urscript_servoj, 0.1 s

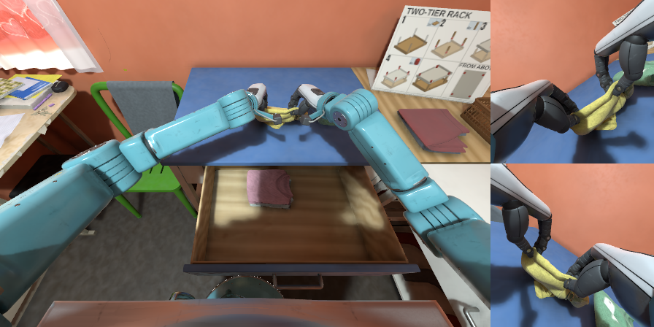R joints 49 30 -33 102 25 -56 36, 658 -155 879, 37 27 -89, 91 10 40, 0, tips 14 40 123, 20 54 125, 3 56 125. L joints 73 9 -70 84 10 -60 71, 661 -59 879, 37 -27 -89, -91 10 -41, 0, tips 13 -43 122, 21 -54 124, 5 -55 125. Torso joints 212. Base. Head 0 55. Camera 181 0 1254, 57 0 -82, 0 -100 0
servoj([0.8626, 0.5280, -0.5838, 1.7721, 0.4434, -0.9757, 0.6273]) # right
rq_move(255) # right
set_thumb([0.014, 0.040, 0.123]) # right
set_index([0.020, 0.054, 0.125]) # right
set_middle([0.003, 0.056, 0.125]) # right
servoj([1.2808, 0.1646, -1.2181, 1.4643, 0.1751, -1.0459, 1.2472]) # left
rq_move(255) # left
set_thumb([0.013, -0.043, 0.122]) # left
set_index([0.021, -0.054, 0.124]) # left
set_middle([0.005, -0.055, 0.125]) # left
set_torso([0.212])
set_base([0.000, 0.000, 0.0000])
set_head([-0.0010, 0.9585])

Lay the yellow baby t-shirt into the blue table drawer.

servoj([0.7577, 0.5696, -0.5878, 1.8701, 0.3696, -0.9420, 0.6882]) # right
set_thumb([0.019, 0.071, 0.107]) # right
set_index([0.020, 0.033, 0.115]) # right
set_middle([0.004, 0.044, 0.120]) # right
servoj([1.2072, 0.1917, -1.2445, 1.5637, 0.0719, -1.0892, 1.3110]) # left
set_thumb([0.019, -0.071, 0.107]) # left
set_index([0.020, -0.035, 0.115]) # left
set_middle([0.005, -0.044, 0.119]) # left
set_head([-0.0021, 0.9584])
